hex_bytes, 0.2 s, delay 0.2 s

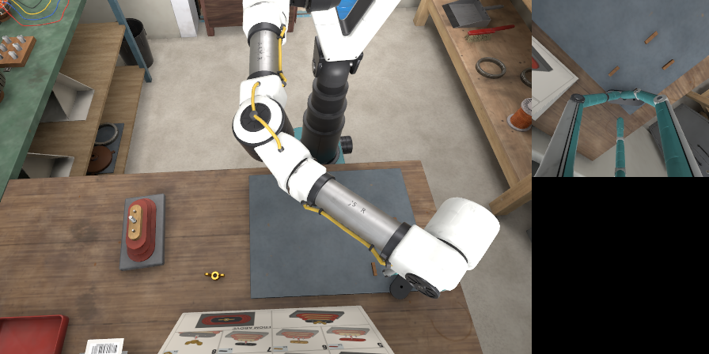R 280 739 174, 6 100 5, 93 -7 36, 33, tips 0 -6 199, 6 4 199, -48 28 199. Base. Camera 822, -3 87 49, 100 3 0

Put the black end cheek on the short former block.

7F880C84A7F586381BD04800800800800800800800800800800800800
